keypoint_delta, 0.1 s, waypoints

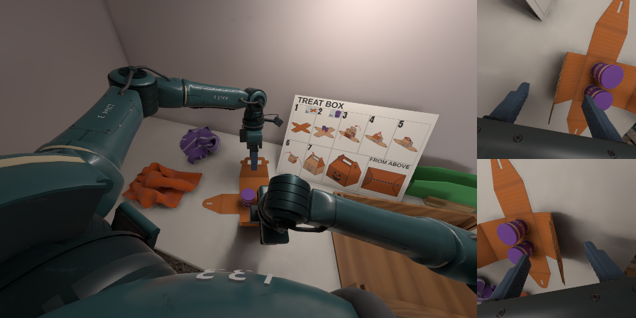R 63 415 221, -5 94 33, 2 33 -94, 80. L 53 414 454, 4 98 -20, -1 -20 -98, 78. Base. Camera 511, 0 67 74, 100 0 0

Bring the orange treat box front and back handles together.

R533502503467512457464484532 L466504502536501534533488455 B500500500
